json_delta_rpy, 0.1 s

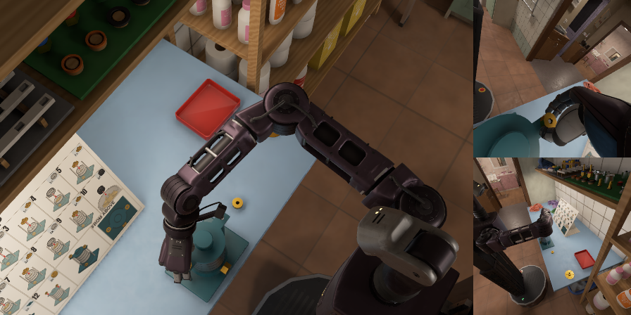R 391 132 172, 1 -1 -100, -46 89 -1, 21, tips 14 22 104, 20 56 105, 5 56 105, -8 35 48, -18 35 43. Base. Camera 160 277 1305, 23 -33 -91, -81 -59 1

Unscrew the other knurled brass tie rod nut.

{"arm": {"rotation": {"roll": 0.2, "pitch": 0.3, "yaw": 10.9}, "grip": 0.08}}
